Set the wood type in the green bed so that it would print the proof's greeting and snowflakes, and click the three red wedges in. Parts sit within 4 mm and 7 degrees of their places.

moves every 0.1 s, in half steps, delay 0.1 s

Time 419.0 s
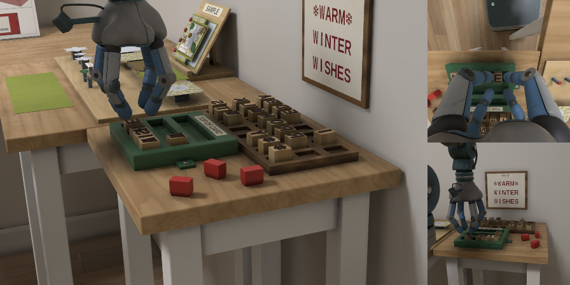C519 R464571499500600500543500591033t500474657i526500658m500526657r474500658e406466487

R561496549t500509496i485500493m500486494r514500493
R568500555t500499502i504500502m500504502r496500502
R570500556m500504502
R570500556
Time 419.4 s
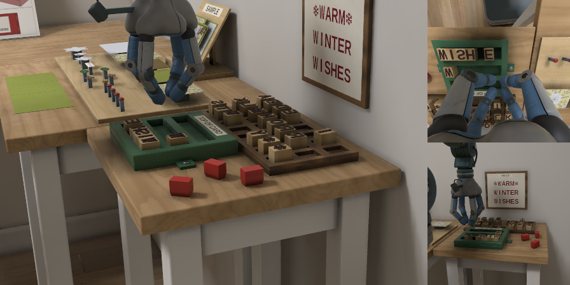C519 R477571510499600500543500590020t500479656i517500655m500518655r482500655e420469495

R563500550t500498501
R556500546
R543500534i501500500
R531502525
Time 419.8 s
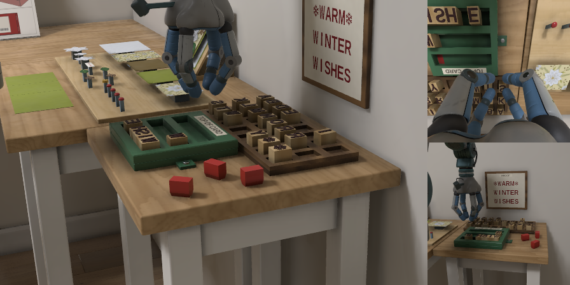C519 R490571521499600500542500591029t500476658i523500657m500524657r476500657e430473502

R519504513
R509504506
R503504503
hold
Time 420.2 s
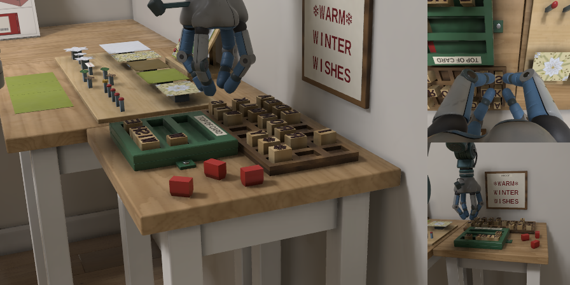C519 R494571524500600500543500590029t500476658i524500657m500524657r476500657e432475504

hold
hold
hold
R500514500
R500526500
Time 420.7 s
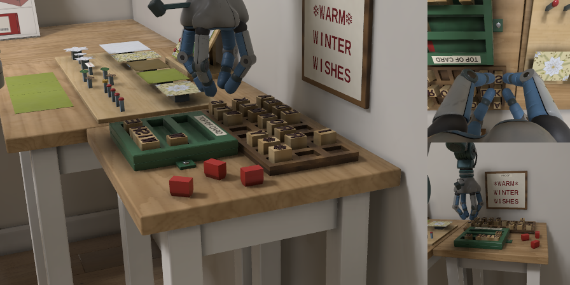C519 R494572524500600500543500590029t500476658i524500657m500524657r476500657e433475504

R500528500
R500526500
R500520500
R500512500
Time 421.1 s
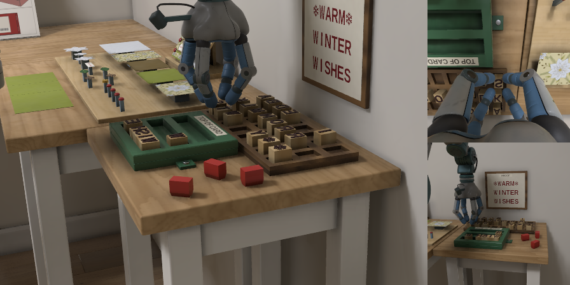C519 R494578524500600500543500590029t500476658i524500657m500524657r476500657e435477504

R500506500
hold
hold
hold
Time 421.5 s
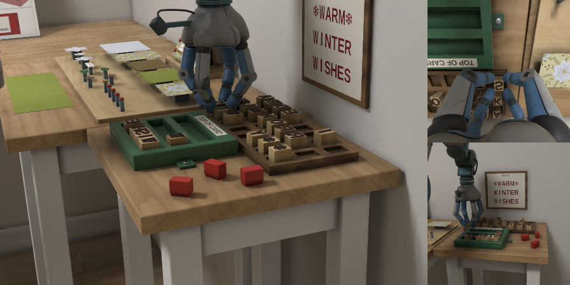C519 R494579524500600500543500590030t500475658i525500658m500525657r475500657e435477505

R499484502
R498468499t500501499
R489462495
R480466489i499500500
